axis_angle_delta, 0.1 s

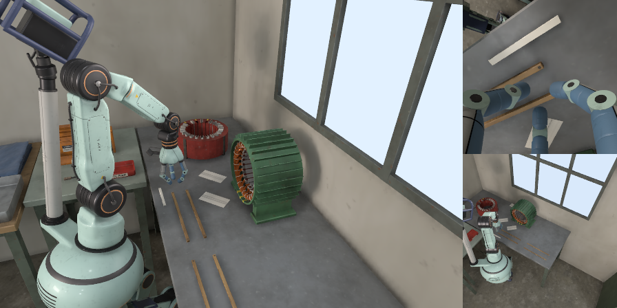R 263 -19 78, 0 -6 -100, 100 -7 0, 26, tips 0 -21 146, 18 11 147, -18 11 147. Base. Camera -467 -828 810, 70 51 -50, 60 -80 2

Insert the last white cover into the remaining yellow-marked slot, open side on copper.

position: -0.4 2.2 -0.2; rotation: -0.01 0.00 -1.00 8.9; gripper: 2.6; thumb: 0.0 0.0 0.0; index: 0.0 0.0 0.0; middle: 0.1 0.0 0.0
base: 0.0 0.0 0.0
